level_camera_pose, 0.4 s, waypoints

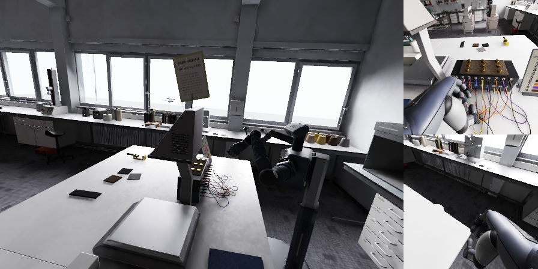R 637 539 1749, -46 88 -13, -7 10 99, 7, tips 17 32 106, 18 63 108, 6 43 74, -10 40 66, -22 39 60. L 262 430 1154, -3 88 48, 96 -10 25, 7, tips 18 -31 107, 18 -63 108, 6 -43 74, -10 -40 66, -21 -39 59. Base. Camera 761, 2 25 97, 100 -7 0
R659635687454588487493510599007t500500500i500500500m500500500r500500500l500500500 L566607539497588548596490525007t500500500i500500500m500500500r500500500l500500500 B500500500

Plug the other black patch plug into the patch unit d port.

done
